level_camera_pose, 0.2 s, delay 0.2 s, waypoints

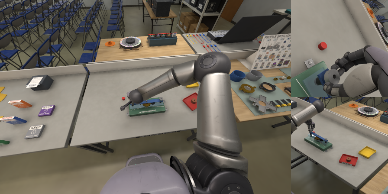R -91 545 344, 0 100 0, -44 0 90, 22, tips 13 21 104, 20 55 106, 5 56 105, -8 34 55. Base. Head -8 55. Camera 1450, 0 82 57, 100 0 0
R477636336500600500456500590022t500500500i500500500m500500500r500500500 B500500500 E500500

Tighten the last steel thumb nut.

R477636336500600500454501589005t500509498i499493498m500494498r500500499 E505495
